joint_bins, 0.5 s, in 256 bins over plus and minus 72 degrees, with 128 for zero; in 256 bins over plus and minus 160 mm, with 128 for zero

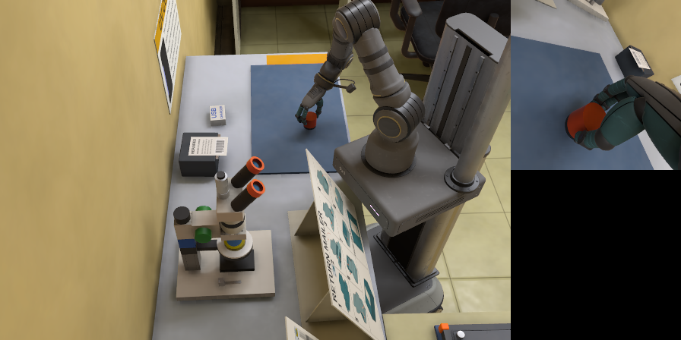R joints 64 31 -33 126 66 61 -153, 131 -295 65, 0 0 -100, 99 10 0, 35, tips 13 14 104, 18 62 105, 4 62 105. Torso joints 575. Base. Camera 792 702 1225, -27 -59 -76, -89 45 -3

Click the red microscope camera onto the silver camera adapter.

103 100 130 130 115 119 169 63 129 133 126 128 125 127 128 126 128 128 128 128 128
